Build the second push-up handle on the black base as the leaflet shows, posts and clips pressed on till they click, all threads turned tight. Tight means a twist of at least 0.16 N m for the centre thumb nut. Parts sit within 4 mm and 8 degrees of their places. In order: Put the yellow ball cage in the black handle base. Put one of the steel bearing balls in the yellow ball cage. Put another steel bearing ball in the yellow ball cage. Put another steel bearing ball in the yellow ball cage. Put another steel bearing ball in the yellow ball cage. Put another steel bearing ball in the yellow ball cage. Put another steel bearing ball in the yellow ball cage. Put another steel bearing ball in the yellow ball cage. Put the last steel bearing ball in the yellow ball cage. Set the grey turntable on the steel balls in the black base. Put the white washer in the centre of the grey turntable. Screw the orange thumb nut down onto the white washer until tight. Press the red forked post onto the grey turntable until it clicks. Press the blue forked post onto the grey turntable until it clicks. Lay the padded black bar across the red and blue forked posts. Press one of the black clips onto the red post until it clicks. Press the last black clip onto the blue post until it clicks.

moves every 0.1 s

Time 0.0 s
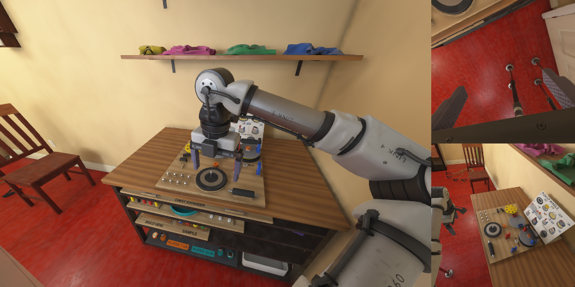C532 R497574322501600500592499460110e572542281 E523532

hold
B503502502
B510508506
B520517512
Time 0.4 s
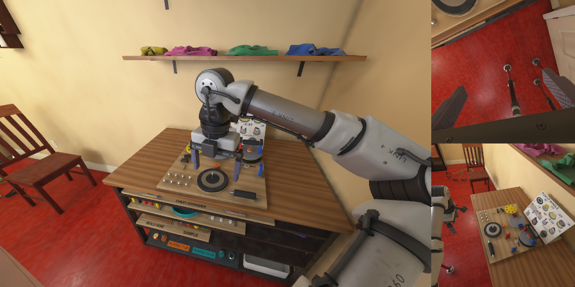C532 R497574322501600501592500460110e573543280 E523532

B530525518
B537532523
B543537526
B546539528
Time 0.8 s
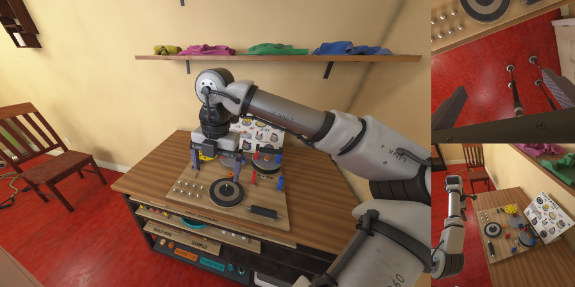C532 R497574322501600500592500460110e574543277 E523532

B546540529
B544539528
B541535526
B535529522
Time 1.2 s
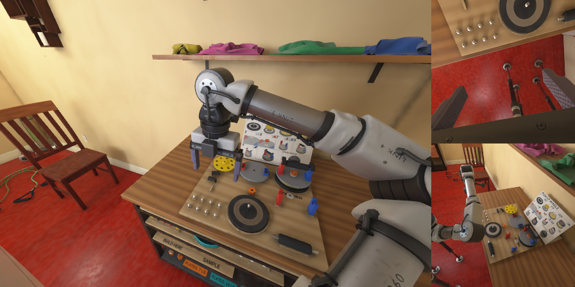C532 R497574322501600500592499460110e574542277 E523532

B527523517
B518515511
hold
hold
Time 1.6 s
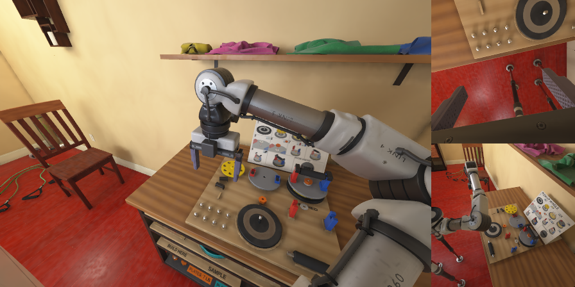C532 R497574322501600500592499460110e572542281 E523532

hold
hold
hold
hold
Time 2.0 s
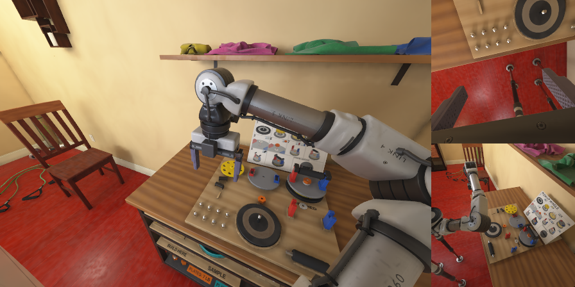C532 R497574322501600500592499460110e572542281 E523532

hold
hold
hold
E493504
E471518
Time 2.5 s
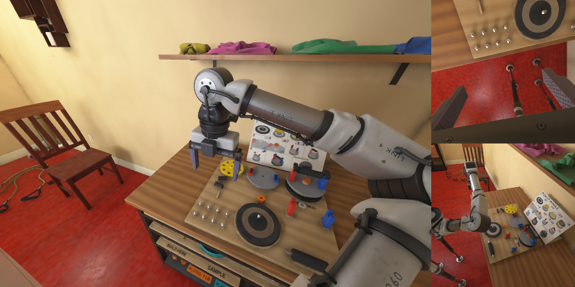C533 R496574322501600500592499461110e571542282 E522532

E440538
E413554
E405559
E419550
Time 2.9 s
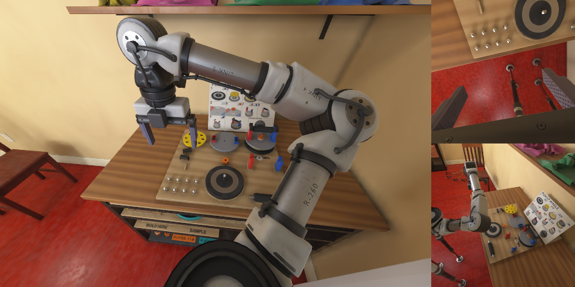C545 R463569318501600501600499494110e548537305 E503544

hold
hold
hold
hold
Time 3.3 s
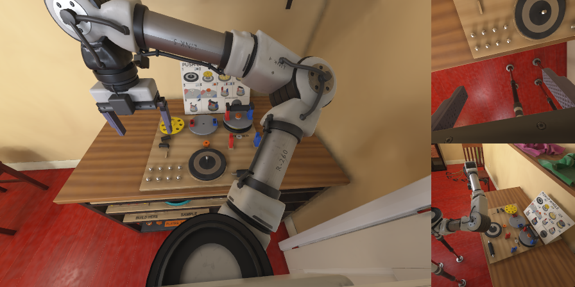C549 R452567314501600501600499507110e538535312 E496549

hold
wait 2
R498508512500500500460
R495517525500500500460
R493526538500500500460
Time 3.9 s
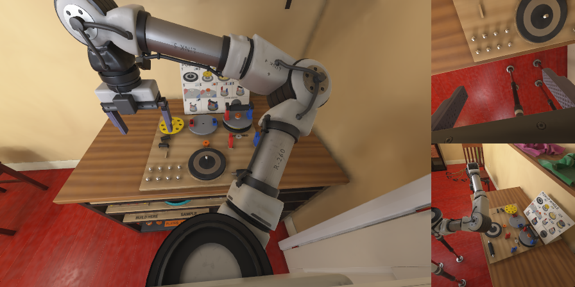C549 R451570319501600501600499507110e537537314 E496549

R491531546
R491533550
R490533551501500500460
R491534551501500500466
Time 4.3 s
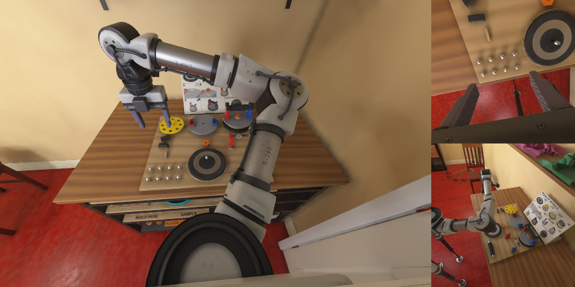C549 R447583339501600500600499507070e532546320 E496549

R491534551
R491534551
R490533551
R490533551
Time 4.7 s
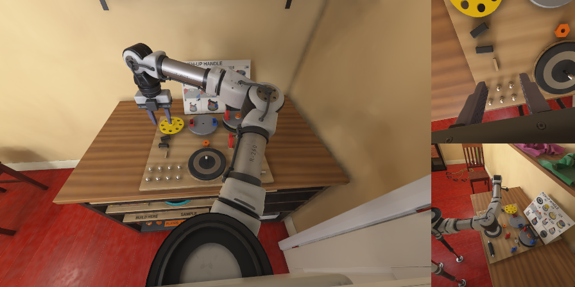C549 R443598360501600500600499507048e525554327 E496549

R490533551
R491534551
R491534551
R491533550
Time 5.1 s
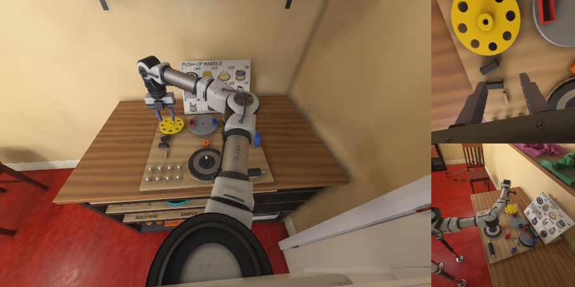C549 R439612381501600500600499507048e513563332 E496549

R490532549
R492527542
R494521532
R496510518
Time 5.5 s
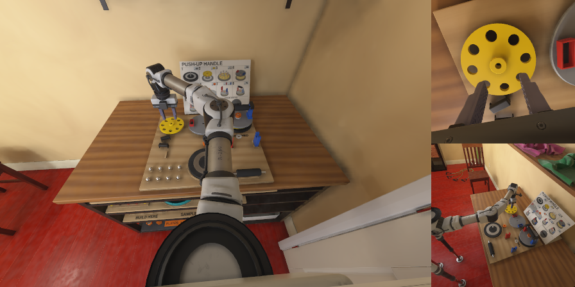C549 R436623399500600499600500507048e498569334 E496549

hold
hold
hold
R500500500
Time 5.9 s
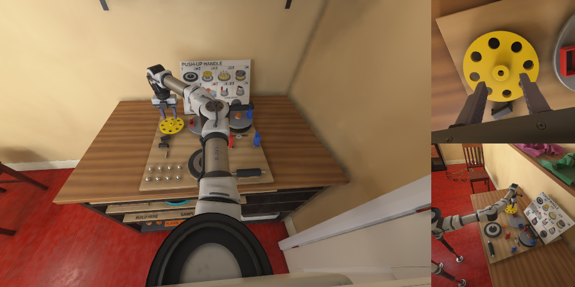C549 R435624400500600500600500507048e496570334 E496549

R500502500
R498511501
R497520501
R497525500
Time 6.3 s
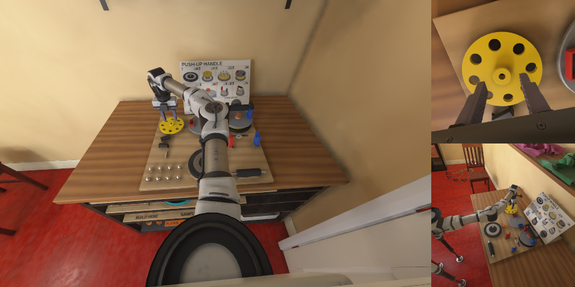C549 R434629401500600500600500507048e496572334 E496549

R499524500
R500515500
hold
hold
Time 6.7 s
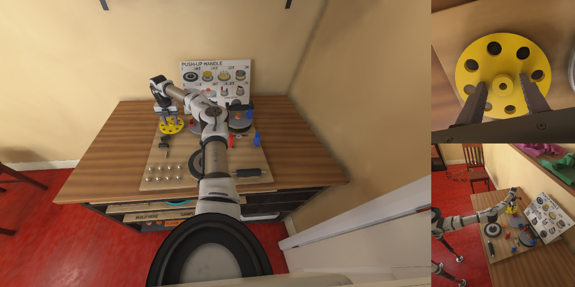C549 R434635401500600500600500507048e496575335 E496549

R500500500500500500460
R500500500499500500460
R500500500499500500460
hold
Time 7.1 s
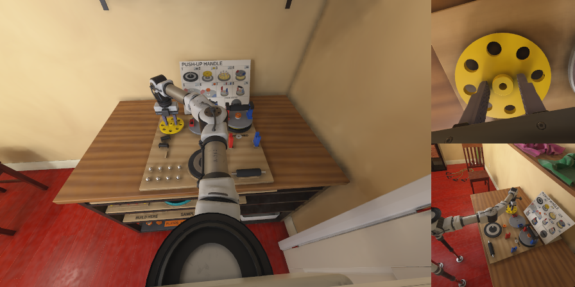C549 R434635401500600499600500507034e495575335 E496549

R500500500500500500460
hold
R500498500
R502489497
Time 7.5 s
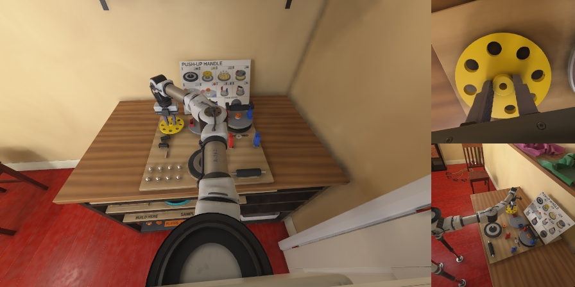C549 R434635400500600499600500507029e495575334 E496549

R507479491
R519477478
R530480465
R536484458
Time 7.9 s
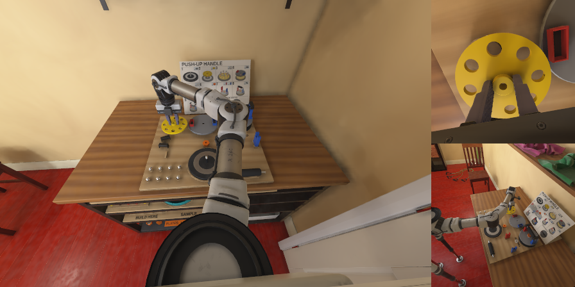C549 R443626390500600500600500507029e510570333 E496549

R536484456
R536486456
R536488456
R537491456
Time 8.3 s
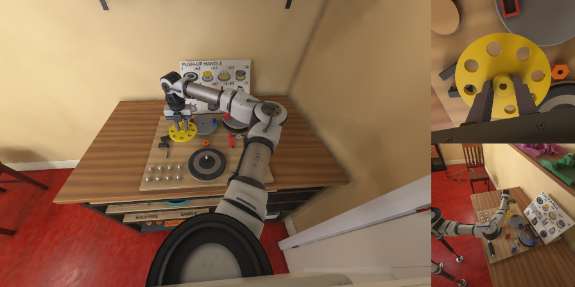C549 R459620371500600500600500507029e533566325 E496549

R538494455
R538497455
R538500455
R537502455
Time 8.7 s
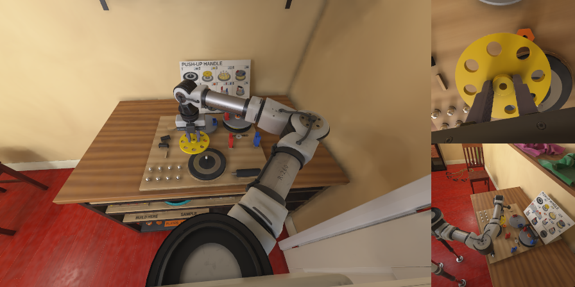C549 R475620352500600500600500507029e553565313 E496549

R536502456
R531502463
R523501472
R513501485
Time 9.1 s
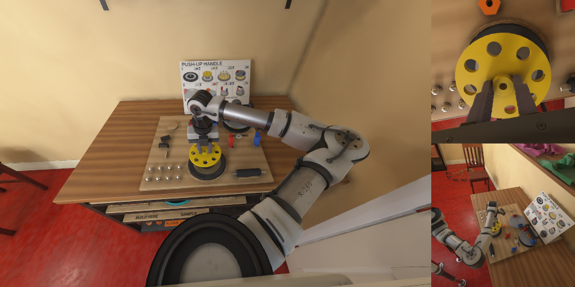C549 R486620338500600500600500507029e566565299 E496549

hold
R500500499
R499500500500501500500
hold
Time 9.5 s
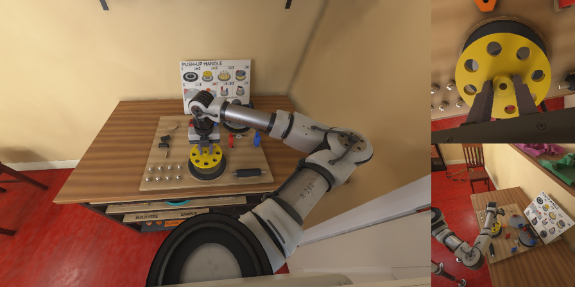C549 R486621338500600500600500506029e567566298 E496549

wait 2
R501501500
R502502499
R501503499
R500504499
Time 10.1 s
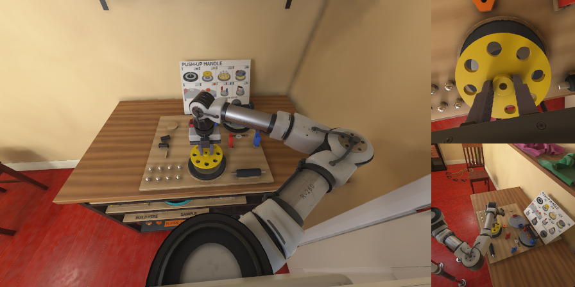C549 R487621338500600500600500506029e568566297 E496549

R500505500500499499500
R500505500
R500505500500500500500
R500505500
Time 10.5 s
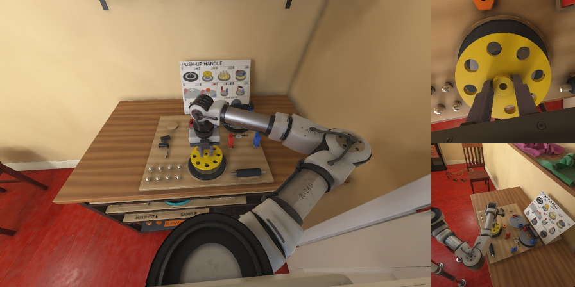C549 R487624337501600500600499507029e567567298 E496549

R501505500
R500504500
R500504500
R500505500
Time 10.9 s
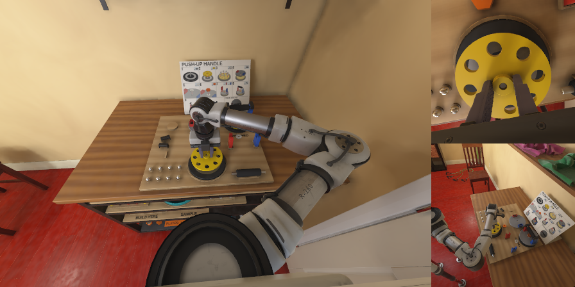C549 R487626337501600500600499507029e568568298 E496549

R500505500
R500505500
R500500500
hold
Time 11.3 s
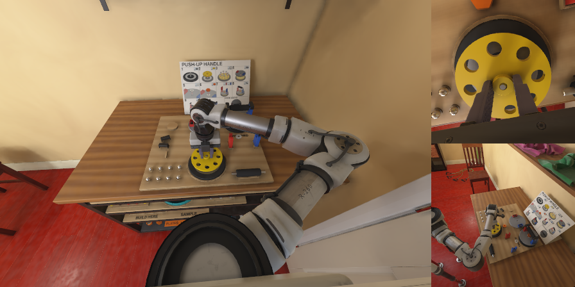C549 R487626338500600500600500507029e568568298 E496549

hold
hold
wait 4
R499501499
hold
